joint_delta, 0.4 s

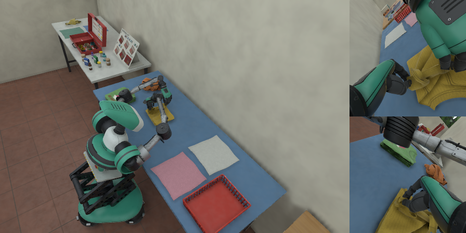R joints 133 -4 -91 67 121 -60 -21, 518 232 87, 0 -1 -100, 0 100 -1, 1, tips 15 35 125, 21 49 125, 9 52 125, -13 48 122, -28 49 109. L joints 116 37 -65 55 110 -97 -63, 669 221 89, -1 1 -100, -5 100 1, 0, tips 16 -45 121, 16 -60 125, 4 -57 125, -13 -52 122, -28 -54 109. Torso joints 53. Base. Camera -182 -1004 1395, 45 56 -70, 82 -56 7

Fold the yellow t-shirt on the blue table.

R463473496464491504458499t506542478i497477488m497488494r500499500l500500500 L480518478511506540491500t504472484i504523490m501510495r500500500l500500500 B500500500
